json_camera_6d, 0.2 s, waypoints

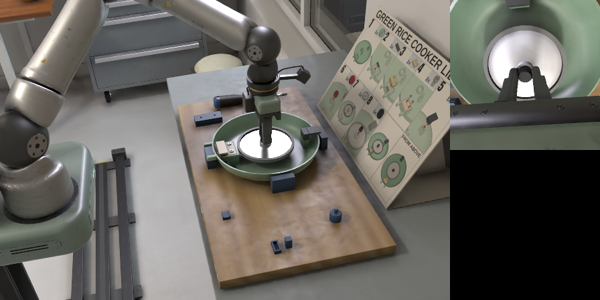R 92 -35 1196, 8 80 60, 18 58 -79, 21. Camera 778, -7 -80 -60
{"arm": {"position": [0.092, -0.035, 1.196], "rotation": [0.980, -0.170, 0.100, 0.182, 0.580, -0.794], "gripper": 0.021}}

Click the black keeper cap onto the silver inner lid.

{"arm": {"position": [0.092, -0.033, 1.198], "rotation": [0.981, -0.169, 0.101, 0.181, 0.580, -0.794], "gripper": 0.032}}
